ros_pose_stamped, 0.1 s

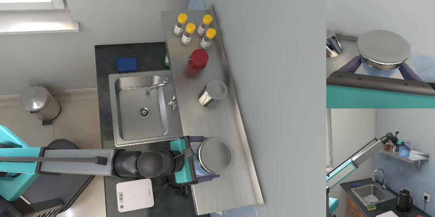R 567 -723 1592, 61 -61 -51, -71 -71 -1, 116. Camera 337 -548 2359, 33 8 -94, 59 -80 13
pose: {position: {x: 0.5669, y: -0.7225, z: 1.5915}, orientation: {x: 0.803, y: -0.335, z: 0.456, w: 0.187}}
gripper: {position: 0.1157}

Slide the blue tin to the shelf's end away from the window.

pose: {position: {x: 0.5668, y: -0.7226, z: 1.5994}, orientation: {x: 0.803, y: -0.335, z: 0.455, w: 0.187}}
gripper: {position: 0.1057}
